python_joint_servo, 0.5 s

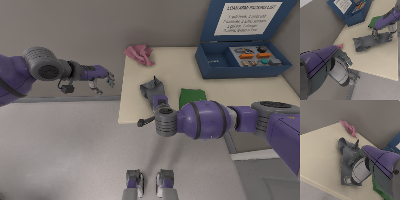R joints 72 33 -94 123 -2 -90 94, 400 -35 779, 14 0 -99, 99 0 14, 34, tips 15 23 124, 21 72 125, 4 72 125, -12 73 122. L joints 83 70 -73 120 70 -45 6, 451 195 883, 0 0 -100, -71 70 0, 41, tips 15 -19 124, 21 -75 126, 4 -75 125, -12 -75 122. Torso joints 426. Base. Head 0 60. Camera 155 0 1290, 50 0 -87, 0 -100 0
right.servo_j([1.253, 0.572, -1.644, 2.141, -0.034, -1.570, 1.636])
right.gripper.move(0.034)
right.move_thumb(0.015, 0.023, 0.124)
right.move_index(0.021, 0.072, 0.125)
right.move_middle(0.004, 0.072, 0.125)
right.move_ring(-0.012, 0.073, 0.122)
left.servo_j([1.444, 1.229, -1.274, 2.094, 1.214, -0.794, 0.103])
left.gripper.move(0.041)
left.move_thumb(0.015, -0.019, 0.124)
left.move_index(0.021, -0.075, 0.126)
left.move_middle(0.004, -0.075, 0.125)
left.move_ring(-0.012, -0.075, 0.122)
torso.move(0.426)
base.move(0.000, 0.000, 0.000)
head.move(-0.001, 1.049)

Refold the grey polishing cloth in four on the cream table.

right.servo_j([1.230, 0.559, -1.657, 2.158, -0.061, -1.602, 1.644])
right.gripper.move(0.039)
right.move_thumb(0.015, 0.018, 0.125)
left.move_thumb(0.015, -0.018, 0.124)
left.move_index(0.021, -0.075, 0.125)
left.move_ring(-0.012, -0.075, 0.121)
